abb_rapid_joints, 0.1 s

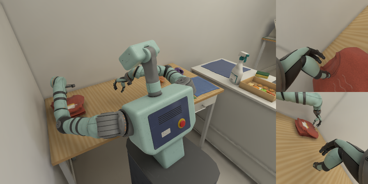R joints 86 47 -49 130 80 -101 98, 482 1 937, 14 18 -97, 86 47 21, 35, tips 13 16 104, 18 63 105, 3 63 105. L joints 68 44 -11 73 68 -90 37, 732 309 889, 12 -2 -99, -99 9 -13, 40, tips 9 -13 105, 22 -66 105, 2 -64 104. Torso joints 130. Base. Camera -374 400 1523, 70 -45 -55, -56 -82 -4
T_ROB_R: MoveAbsJ [86.0,47.0,-49.2,129.8,80.4,-101.2,98.0], vmax, fine, tool0;
T_ROB_R: g_MoveTo 34.6;
T_ROB_R: Set_thumb [13.0,15.8,104.2];
T_ROB_R: Set_index [17.6,62.9,105.0];
T_ROB_R: Set_middle [3.3,63.1,105.0];
T_ROB_L: MoveAbsJ [68.3,44.4,-10.7,73.1,68.0,-90.1,36.8], vmax, fine, tool0;
T_ROB_L: g_MoveTo 39.6;
T_ROB_L: Set_thumb [8.7,-12.9,105.2];
T_ROB_L: Set_index [22.0,-66.4,105.4];
T_ROB_L: Set_middle [2.2,-63.8,103.6];
Set_torso [129.9];
Set_base [0.0,0.0,0.0];

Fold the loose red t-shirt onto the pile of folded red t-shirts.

T_ROB_R: Set_thumb [12.9,15.9,104.2];
T_ROB_R: Set_middle [3.3,63.4,104.7];
T_ROB_L: MoveAbsJ [71.8,43.1,-12.2,67.0,69.1,-92.5,35.6], vmax, fine, tool0;
T_ROB_L: g_MoveTo 44.3;
T_ROB_L: Set_thumb [10.7,-10.9,105.2];
T_ROB_L: Set_index [19.0,-67.4,105.4];
T_ROB_L: Set_middle [2.9,-67.4,104.0];
